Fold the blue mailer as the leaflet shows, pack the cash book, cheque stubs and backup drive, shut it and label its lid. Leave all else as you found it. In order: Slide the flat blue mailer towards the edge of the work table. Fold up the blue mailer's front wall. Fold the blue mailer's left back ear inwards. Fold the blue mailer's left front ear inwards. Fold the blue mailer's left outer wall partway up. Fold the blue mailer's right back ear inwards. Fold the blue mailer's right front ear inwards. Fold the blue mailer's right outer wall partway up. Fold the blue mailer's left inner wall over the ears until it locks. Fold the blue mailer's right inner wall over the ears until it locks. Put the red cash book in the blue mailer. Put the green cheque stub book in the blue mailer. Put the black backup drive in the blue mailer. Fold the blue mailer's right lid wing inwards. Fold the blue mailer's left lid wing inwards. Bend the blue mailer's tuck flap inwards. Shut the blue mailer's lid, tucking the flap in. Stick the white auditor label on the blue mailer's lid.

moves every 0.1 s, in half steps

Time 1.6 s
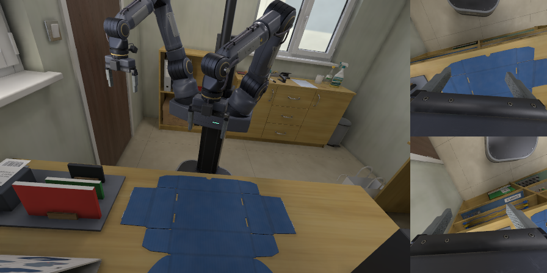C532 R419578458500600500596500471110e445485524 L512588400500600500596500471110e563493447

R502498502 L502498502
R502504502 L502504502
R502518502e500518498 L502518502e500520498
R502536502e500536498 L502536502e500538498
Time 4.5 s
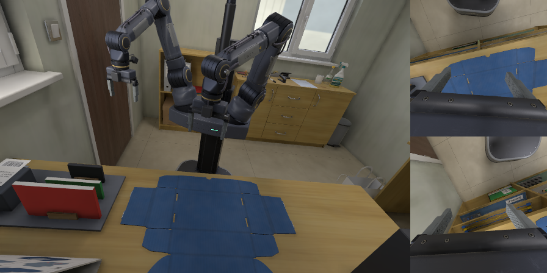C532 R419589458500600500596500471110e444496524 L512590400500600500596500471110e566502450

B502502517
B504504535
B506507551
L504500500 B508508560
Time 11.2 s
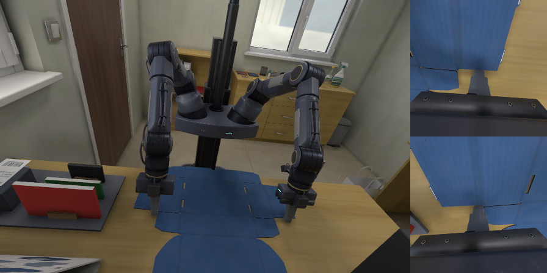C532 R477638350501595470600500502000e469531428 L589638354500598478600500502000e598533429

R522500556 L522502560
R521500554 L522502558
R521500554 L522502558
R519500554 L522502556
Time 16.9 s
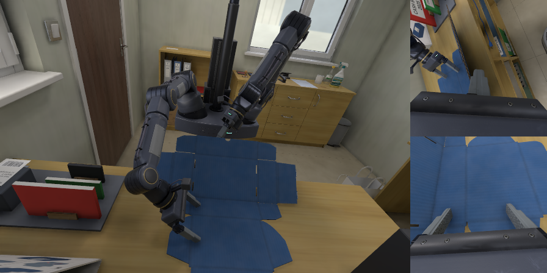C532 R512636344571571502502500400109e470566416 L524602409453578459539560570000e588497468

L501422413
L501430407
L502442401e495512470
L504454395e493520454
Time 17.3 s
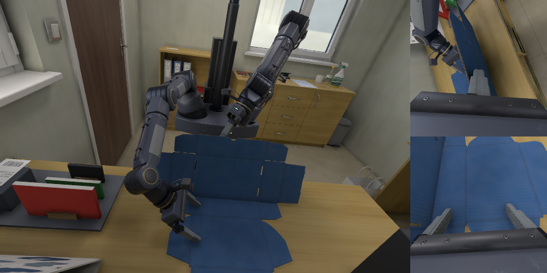C532 R512636344571571502502501400109e470566416 L525588388453578459540560570000e587497468

R502510504 L505470391
L503480387
L503494389
L503506391
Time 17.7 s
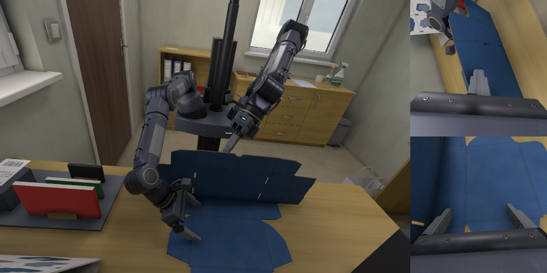C532 R512636344571571502502501400109e470566416 L525586364453579460540560570000e583505454

L503514409
L503514431
L502508464
hold
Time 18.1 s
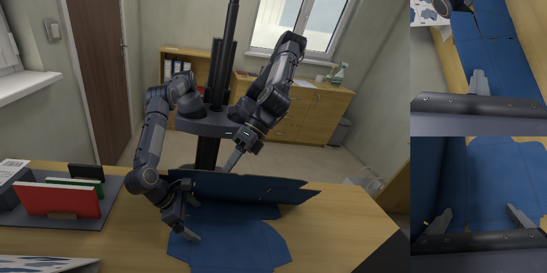C532 R512636344571570502502500400109e469566416 L525589351453578459540560570000e580513443

hold
hold
L501490528
L500482560
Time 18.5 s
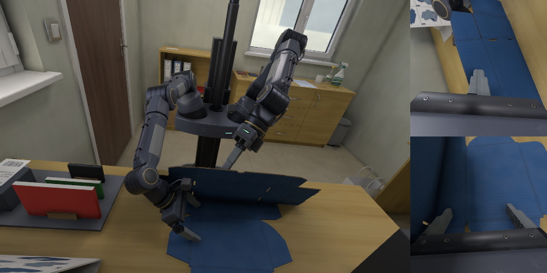C532 R512636344571570502502500400109e469566416 L525588355453578459539560570000e580512445

L497480591
L497486609
L498496619
L498508621
